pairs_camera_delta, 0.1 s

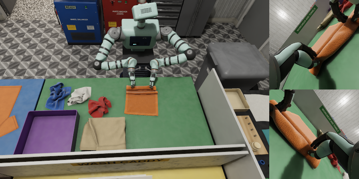R -18 -33 1394, -6 85 52, 7 52 -85, 14, tips 14 28 103, 18 53 105, 4 56 105. L 142 -26 1400, -6 86 51, 13 -50 85, 8, tips 13 -31 103, 18 -50 104, 4 -51 105. Base. Camera 1953, 5 -58 -81

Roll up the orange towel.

R: position x=+0 y=-2 z=-2 rotation rx=+6.8 ry=+0.3 rz=+0.2 grip=-2 thumb thumb_x=+0 thumb_y=+1 thumb_z=+0 index index_x=+0 index_y=+0 index_z=+0 middle middle_x=+0 middle_y=+0 middle_z=+0 | L: position x=+0 y=-3 z=-3 rotation rx=+7.3 ry=+0.4 rz=+0.2 grip=-2 thumb thumb_x=+0 thumb_y=-2 thumb_z=-1 index index_x=+0 index_y=+2 index_z=+0 middle middle_x=+0 middle_y=+0 middle_z=+0 | base forward=+0 left=+0 turn_left=+0.0
